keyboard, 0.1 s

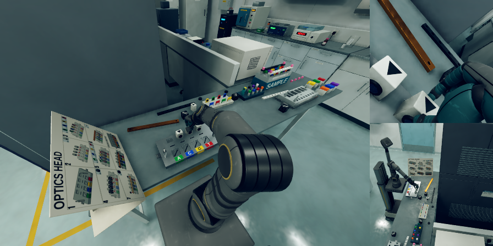R 23 519 463, -1 100 1, -47 -1 88, 11, tips 12 23 104, 13 55 105, 6 38 53. Base. Camera 583, 0 72 70, 100 0 0

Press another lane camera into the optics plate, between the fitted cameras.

> f2 x11
